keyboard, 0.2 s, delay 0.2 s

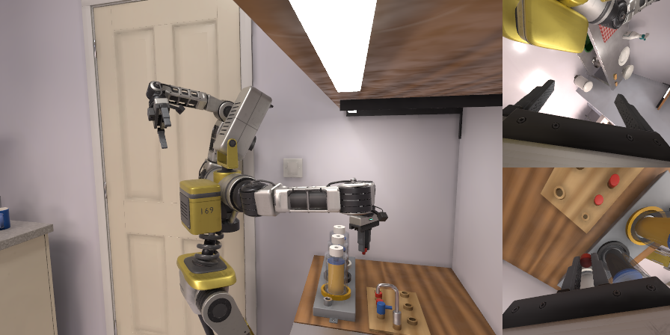R 394 437 1148, 1 100 0, -80 1 -60, 19. L -296 27 1164, 29 77 -58, 31 -64 -70, 110. Base. Camera 586, 0 12 99, 100 2 0

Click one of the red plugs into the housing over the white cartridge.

R> a17 r32 w33 q7 x9
